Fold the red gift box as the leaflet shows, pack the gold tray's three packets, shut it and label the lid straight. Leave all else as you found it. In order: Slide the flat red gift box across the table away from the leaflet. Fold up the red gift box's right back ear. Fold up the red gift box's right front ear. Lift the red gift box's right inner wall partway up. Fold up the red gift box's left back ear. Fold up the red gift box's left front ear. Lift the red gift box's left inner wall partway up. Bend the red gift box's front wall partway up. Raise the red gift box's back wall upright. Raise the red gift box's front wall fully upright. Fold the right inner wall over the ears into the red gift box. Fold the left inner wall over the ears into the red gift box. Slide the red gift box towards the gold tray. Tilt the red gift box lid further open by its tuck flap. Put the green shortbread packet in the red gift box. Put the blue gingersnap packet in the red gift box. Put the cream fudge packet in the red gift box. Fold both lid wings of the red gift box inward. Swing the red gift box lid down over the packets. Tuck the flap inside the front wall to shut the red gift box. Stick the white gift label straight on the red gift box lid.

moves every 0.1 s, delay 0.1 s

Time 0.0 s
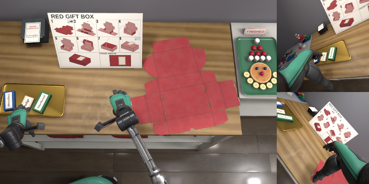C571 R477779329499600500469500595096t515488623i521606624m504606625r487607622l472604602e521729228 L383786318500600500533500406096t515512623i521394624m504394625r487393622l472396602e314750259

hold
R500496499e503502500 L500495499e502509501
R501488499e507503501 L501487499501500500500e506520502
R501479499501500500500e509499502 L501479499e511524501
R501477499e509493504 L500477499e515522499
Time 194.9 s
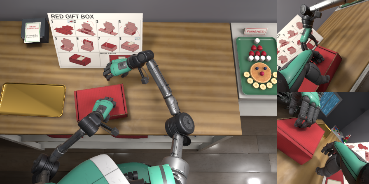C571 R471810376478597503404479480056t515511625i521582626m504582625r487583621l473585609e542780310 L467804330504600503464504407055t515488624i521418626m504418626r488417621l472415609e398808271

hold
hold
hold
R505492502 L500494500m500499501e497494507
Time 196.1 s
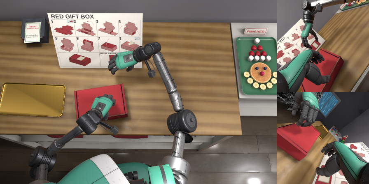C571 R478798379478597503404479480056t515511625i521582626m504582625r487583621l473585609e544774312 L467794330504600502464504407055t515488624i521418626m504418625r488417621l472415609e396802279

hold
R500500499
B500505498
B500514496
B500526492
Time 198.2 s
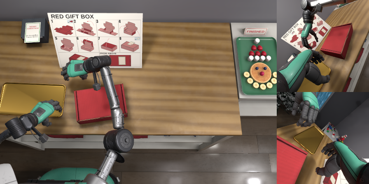C571 R425798370479598506402479496056t515511625i521582626m504582625r487583621l473585609e480774293 L406794324505600502449504414055t515488624i521418626m504418625r488417621l472415609e329801285

hold
hold
hold
hold
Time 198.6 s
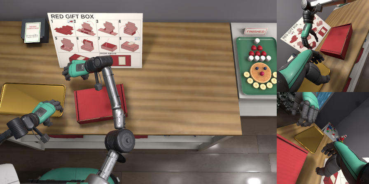C571 R427798370479598506402479496056t515511625i521582626m504582625r487583621l473585609e480774293 L408794324505600502449504414055t515488624i521418626m504418625r488417621l472415609e329801285

L488497522508496498500t500494500i500505500m500506500r500506500l500506500
L478495545516491497500t500489500i500511500m500511500r500511500l500512500
L471495557520488496500t500488500i500512500m500512500r500512500l500512500
L470495557520489496500t500497500i500501500m500501500r500507500l500505500
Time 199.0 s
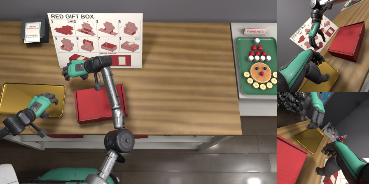C571 R426798370479598506402479496056t515511625i521582626m504582625r487583621l473585609e480774293 L402793337507599516456517412040t515481624i521426626m504426625r488425621l472424609e325801284

L470495557521489496500t500494499i500504499m500502499r500505500l500504500
L471495558521489496500t500499500i500504500m500503500r500501500
L472495558521488495500t500497500m500505500r500502500
L472496558521488495500t500498500i500501500m500501500e493502494
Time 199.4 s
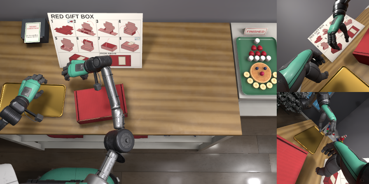C571 R426798370479598506402479496056t515511625i521582626m504582625r487583621l473585609e480774293 L390791361508590543471544415030t515476624i521431625m504430625r488431621l472429609e317801281

L471496558522488496500t501486497i500506498m500503499e498502497
L471496558522489496500t500498500i500502500m500501500
L472496558521489496500t501493498i500505499m500503499
L473496558521489495500t499506502i501497501m500500501
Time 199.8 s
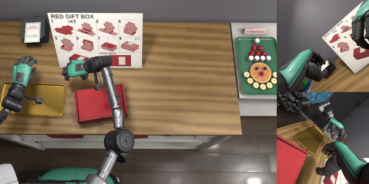C571 R426798370479598506402479496056t515511625i521582626m504582625r487583621l473585609e480774293 L379788386504573568488568428020t515469623i520435625m504433625r488432621l472430609e316802280

L473495559521488495500e529502509
L474497555520489496500e533499512
L484498535513493498500t500502500i500499500
L495501513
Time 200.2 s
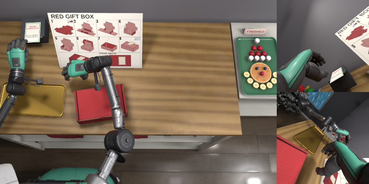C571 R426798370479598506402479496056t515511625i521582626m504582625r487583621l473585609e480774293 L368786410496552585502585448026t515473625i521433625m504433626r488432621l472430609e326802284

hold
hold
hold
hold
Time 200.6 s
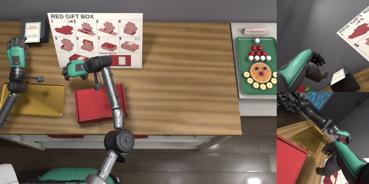C571 R426798370479598506402479496056t515511625i521582626m504582625r487583621l473585609e480774293 L367786411496550586503586450026t515474624i521433625m504433626r488432621l472430609e329802284

L501514504e498498501
L501527508e500497502
L500535510e502497503
L501534510e502495505
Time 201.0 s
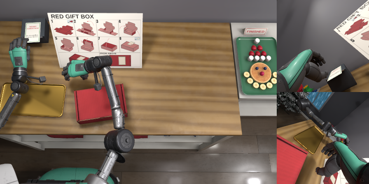C571 R426798370479598506402479496056t515511625i521582626m504582625r487583621l473585609e480774293 L368793413495550586503586450026t515474624i521433625m504433626r488432621l472430609e329802285

L500531510e503494506
L499524511
L499514513
L499505516
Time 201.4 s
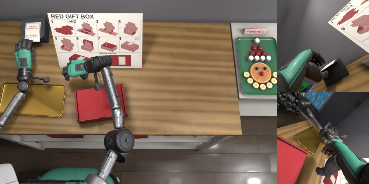C571 R426798370479598506402479496056t515511625i521582626m504582625r487583621l473585609e480774293 L367805418495550586503586450026t515474624i521433625m504433626r488432621l472430609e331800287

L500500517
L499500515
L499499509
L499499504
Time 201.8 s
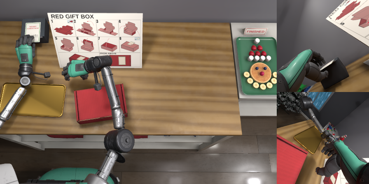C571 R426798370479598506402479496056t515511625i521582626m504582625r487583621l473585609e480774293 L367805424495550586503587450026t515474624i521433625m504433626r488432621l472430609e335794292

hold
Lt500497500i500502500m500504500r500502500l500503500
Lt500495500i500505500m500506500r500504500l500505500
Lt500495500m500506499r500504500l500505500
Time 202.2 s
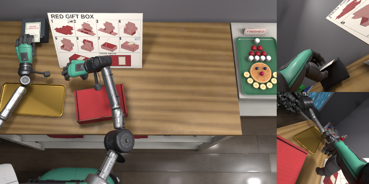C571 R426798370479598506402479496056t515511625i521582626m504582625r487583621l473585609e480774293 L367805424495550586503587450023t515472624i521434625m504435626r488433621l472431609e336793293

Lt500496500i500505500m500506499r500504500l500505500
Lt500496500i500505500m500506500r500504500l500505500
Lt500496500i500505500r500504500l500505500
Lt500496500i500505500m500505500r500505500l500505500
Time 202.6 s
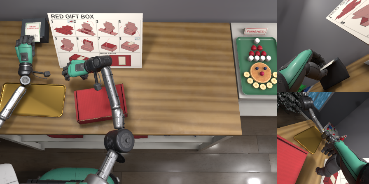C571 R426798370479598506402479496056t515511625i521582626m504582625r487583621l473585609e480774293 L367805424495550586503586450010t515467624i521441625m504442625r488438621l472438609e336793293

Lt500496500i500505500m500505500r500505500l500505500
Lt500495500i500505500m500505500r500505500l500505500
Lt500495500i500505500m500501500r500505500l500505500
Lt501492497i499504498m500503498r500508500l500506500
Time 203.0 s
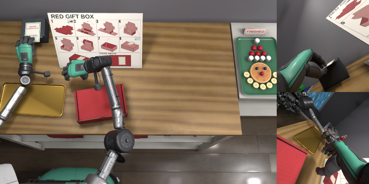C571 R426798370479598506402479496056t515511625i521582626m504582625r487583621l473585609e480774293 L367805424495550586503587450002t515463625i521446626m504447626r488445622l472444609e336793293

Lt503477489i499512494m501507495
Lt505465480i498519489m501512493
Lt505463478i498521489m501513493r501507497
L500501499t505465479r501508496
